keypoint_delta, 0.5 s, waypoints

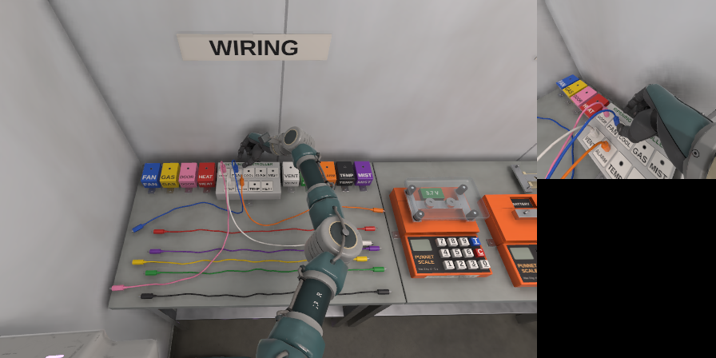R -73 807 598, -57 79 -23, -40 -2 92, 13, tips 15 27 124, 16 66 125, 7 44 74, -10 40 66, -22 40 59. Base. Camera 910, 1 84 54, 100 -1 0

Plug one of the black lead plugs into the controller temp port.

R513429441540528519547530512t500500500i500500500m500500500r500500500l501499500 B500500500
